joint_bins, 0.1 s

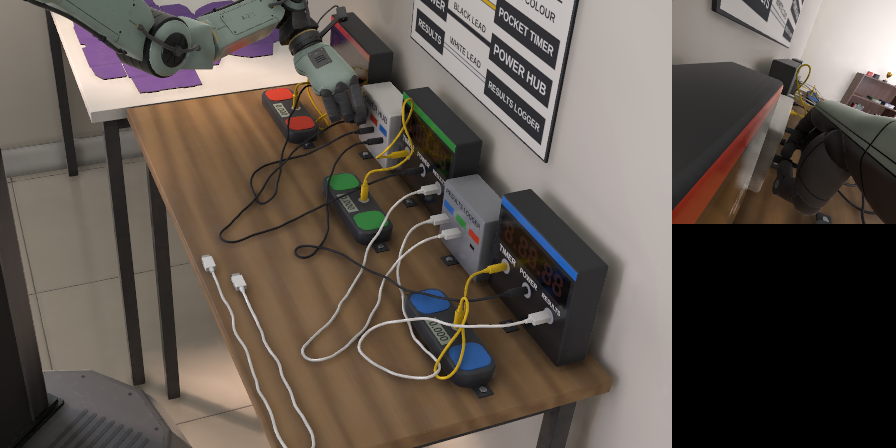R joints -79 39 50 -53 -103 122, 384 553 829, 39 5 -92, 67 -69 25, 0, tips 21 44 128, 25 66 131, 8 54 75, -14 52 67. Torso joints 620. Base. Camera 1005 -902 1702, -34 75 -57, 90 43 4

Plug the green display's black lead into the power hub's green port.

128 129 126 128 129 129 1 128 128 128 128 128 128 128 128 128 128 128 128 128 128 128 128
